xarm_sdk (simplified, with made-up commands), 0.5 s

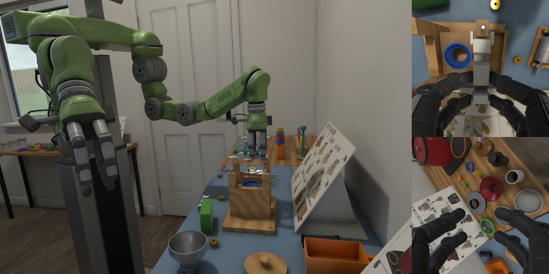R 510 -431 324, 52 -27 -81, -71 39 -59, 38, tips 18 -27 147, 18 27 146, -18 27 146, -18 -27 146. L 574 148 203, 0 1 -100, -25 97 1, 12, tips 19 15 145, 18 -14 145, -18 -17 146, -18 18 146. Base. Camera 862 -672 466, -50 84 -21, 86 50 -8
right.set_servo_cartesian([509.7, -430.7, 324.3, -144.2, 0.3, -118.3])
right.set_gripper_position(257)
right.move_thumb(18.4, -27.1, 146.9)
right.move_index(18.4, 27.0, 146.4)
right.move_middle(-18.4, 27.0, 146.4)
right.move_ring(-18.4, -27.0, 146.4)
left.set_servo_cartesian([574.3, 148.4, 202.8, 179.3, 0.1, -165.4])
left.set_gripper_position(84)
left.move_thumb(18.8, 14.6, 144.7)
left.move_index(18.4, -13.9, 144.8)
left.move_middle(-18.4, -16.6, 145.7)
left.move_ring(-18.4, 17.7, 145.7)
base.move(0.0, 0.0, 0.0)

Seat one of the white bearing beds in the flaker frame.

right.set_servo_cartesian([509.1, -430.2, 324.7, -144.1, 0.3, -118.3])
right.set_gripper_position(259)
right.move_index(18.4, 27.3, 146.4)
right.move_middle(-18.4, 27.3, 146.4)
right.move_ring(-18.4, -27.3, 146.4)
left.set_servo_cartesian([573.6, 148.1, 193.1, 179.7, 0.2, -165.6])
left.set_gripper_position(2)
left.move_thumb(18.7, -7.6, 132.9)
left.move_index(18.4, 18.0, 126.1)
left.move_middle(-18.4, 19.4, 124.6)
left.move_ring(-18.4, -19.2, 124.7)
